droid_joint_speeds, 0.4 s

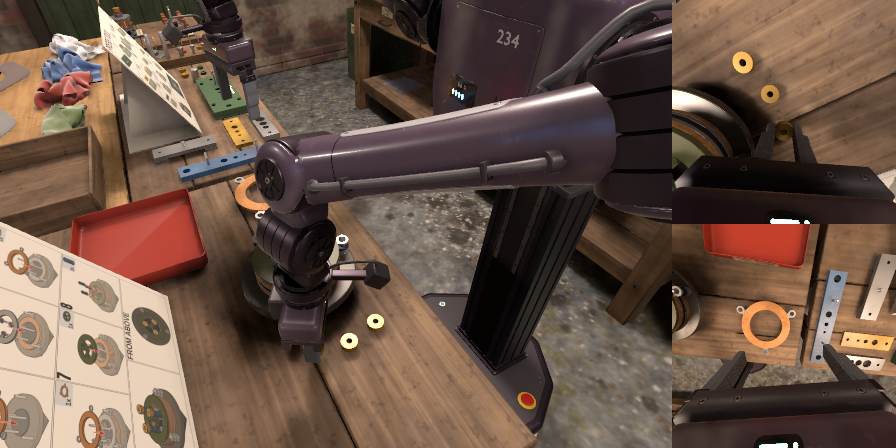R joints 153 57 -142 111 -85 29 -60, 427 -335 201, 0 1 -100, 19 -98 -1, 110. L joints 113 26 -124 100 -63 16 129, 485 124 38, 0 1 -100, 53 85 0, 24. Torso joints 693. Base. Camera 574 424 537, -30 -68 -66, -90 44 -5

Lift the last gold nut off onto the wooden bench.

[0.00, 0.00, 0.00, 0.00, 0.00, 0.00, 0.00, 0.00, -0.11, 0.00, -0.03, -0.04, 0.08, -0.08, -0.03, 0.65, 0.000, 0.000, 0.000, 0.000]
